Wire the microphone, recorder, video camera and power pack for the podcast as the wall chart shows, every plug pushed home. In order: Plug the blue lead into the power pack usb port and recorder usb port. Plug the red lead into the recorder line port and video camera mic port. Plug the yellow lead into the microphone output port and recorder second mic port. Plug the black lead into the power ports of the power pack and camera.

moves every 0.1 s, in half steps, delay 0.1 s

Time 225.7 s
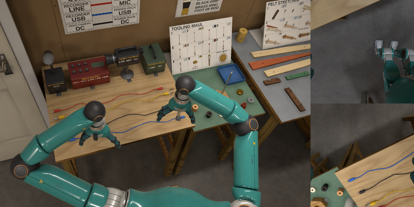C555 R543756411500600500401500510126t500425646i512574647m488574647e607731391 L465763382500600499599500489126t500575645i512426647m488426647e409736345

hold
R499490498 L499492498
R499472496503500501500e499472491 L499474496503500501500e501474490
R498452494e496454483 L499456496e501448480
R499440496503500501500e493446478 L501444497504500499500e503428472
R501450497502500499500e491454479 L499450498e506422465
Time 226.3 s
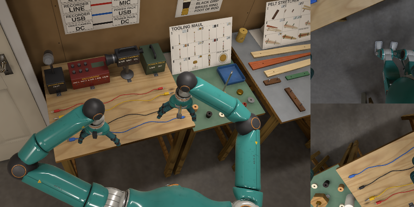C555 R543748410500600502401500510126t500425646i512574647m488574647e606726389 L465756381500600501599500489126t500575645i512426647m488426647e409730343

R501460502e492456477 L500458500e509408453
R501478504497500499500e493466476 L501474504497500499500e517394443
R503500508496500501500e497488485 L500494507496500501500e520418458
R503512508496500501500 L499506506
L501508504
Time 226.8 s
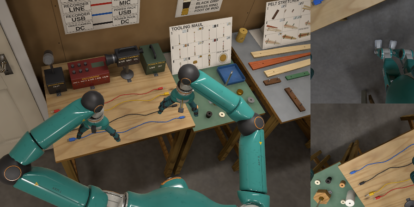C555 R543741411500600501401500510126t500425646i512574647m488574647e604715383 L465748382500600499599500489126t500575645i512426647m488426647e413705331

R498496501
hold
hold
hold
L506502501498498497500
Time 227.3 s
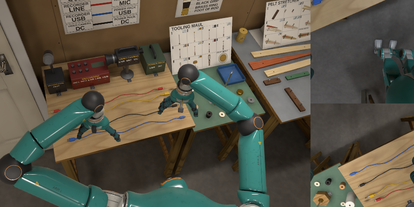C555 R543742411500600500401500510126t500425646i512574647m488574647e604717383 L465749382500600500599500489126t500575645i512426647m488426647e413706332

L510506501497496492500
L517510501498494489500
L526512499497492485500e499502498
L533514499494488480500e501500497
R500500500 L539516501492486477500e497504499
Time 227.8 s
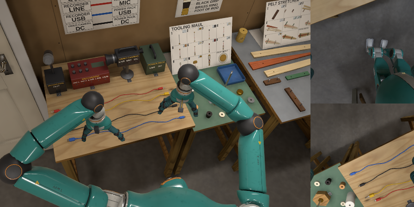C555 R543742411500600500401500510126t500425646i512574647m488574647e604717383 L470751382510599497599490494126t500575645i512426647m488426647e413706332

L543518503491482472500e496506501
L548516504491478468500e496506501
L554514505487474466500e496506501
L559512509484468462500e495510503
L560510515483464461500e492514503
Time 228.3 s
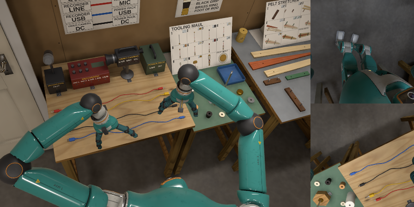C555 R543742411500600500401500510126t500425646i512574647m488574647e604717383 L484755383538592492592464517126t500575645i512426647m488426647e412706332

L559504521481458457500e494512502
L557500527476454456500e494510502
L550496536473448456500e494512502
L542496549470442455500e491514501
L533496560467436455500e491514501
